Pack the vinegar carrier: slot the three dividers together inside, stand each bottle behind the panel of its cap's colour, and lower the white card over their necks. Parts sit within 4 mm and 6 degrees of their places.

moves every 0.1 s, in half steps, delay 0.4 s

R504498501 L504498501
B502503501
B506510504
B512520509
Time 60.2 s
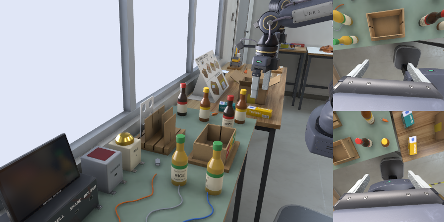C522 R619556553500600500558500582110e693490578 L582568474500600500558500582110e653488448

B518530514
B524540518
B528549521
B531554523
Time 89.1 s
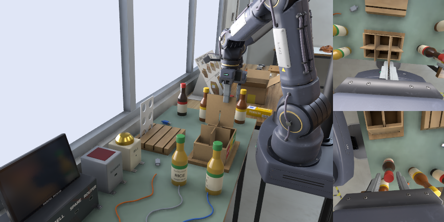C522 R575598542500600500409500541044e634490554 L559585493500600500540500592003e571488426

L501564498
L501550498
L502534500
L502520500
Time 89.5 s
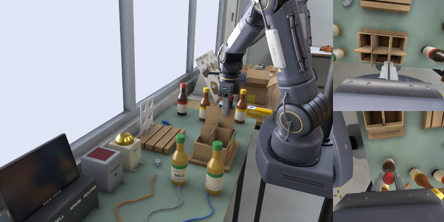C522 R575600542500600500409500541028e633490554 L559598493500600500540500592003e567490433

L501508498
L501502498
hold
hold
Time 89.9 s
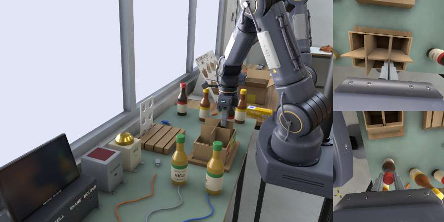C522 R575600542500600500409500541028e633490554 L559609493500600500540500592003e563492441

L502498500500500500519
hold
hold
hold
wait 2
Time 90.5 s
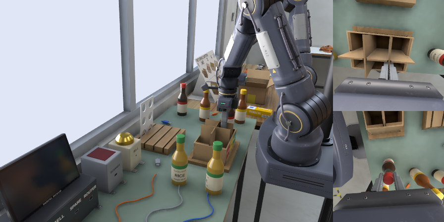C522 R575600542500600500409500541028e633490554 L559610493500600500540500592003e562493442

L501490498
L501472498
R502488500 L497456495502502500522
R501468498 L490448486
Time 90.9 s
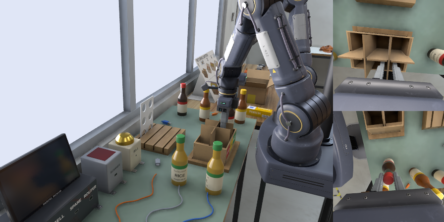C522 R575600542500600500409500541028e633490554 L559610493500600500540500592022e562493442

R499436494 L475450467500512500500
R497406486 L459462446499530502500
R491392471 L448472433500548500500
R486394454 L447478431500556500500
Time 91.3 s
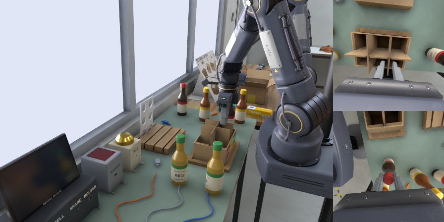C522 R575598542500600500409500541028e634490554 L558604493500600500541500591022e564491438

R480406437 L448480435500560500500
R475420420 L449480437498562500500
R472442408 L449480439498562500500
R470458398 L449480437500562500500
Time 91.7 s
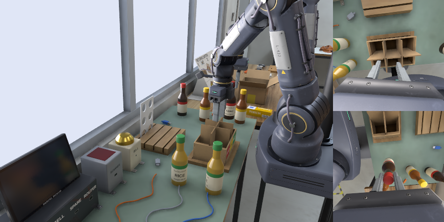C522 R574580538500600500409500541028e643488551 L550596482500600500561499579044e567490424

R466472393 L451480436500562502500
R466480391 L451480436500562502500
R466482389 L449480437499562502500
R467484389 L449480437498562500500
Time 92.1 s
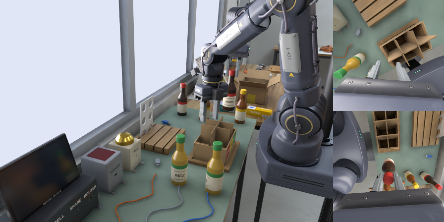C522 R568565522500600500409500541028e640488550 L539592469500600500589500546044e571490414

R467484389 L449480437500562500500
R466486391 L451480436500562500500
R470494398 L452488440500554500500
R473508410 L454500442498538500500
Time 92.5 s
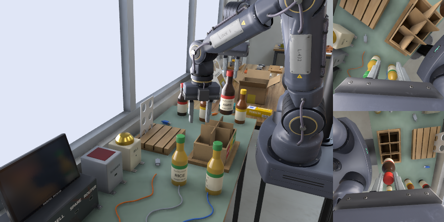C522 R561561499500600500409500541028e624488547 L528589456500600500600500505044e575490408

R482520438 L464514456499520502500
R493526471 L481522476500508502500
R500520494 L497520495
R503510503
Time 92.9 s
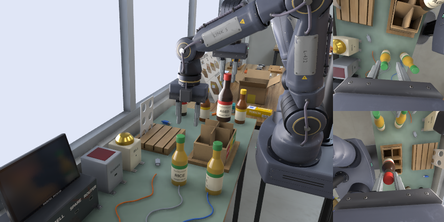C522 R554560477500600500409500541028e608491536 L517586443501600501594499466044e576490406

L504500501498500500500
hold
L502498501
hold
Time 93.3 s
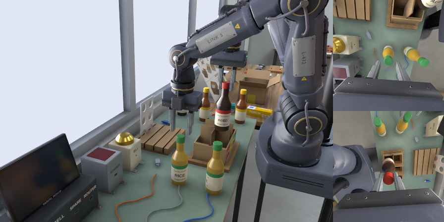C522 R552565471500600500409500541028e602493531 L513590439500600501592500460044e573491406

hold
R503496503 L503498505
hold
R505496503
L502498501
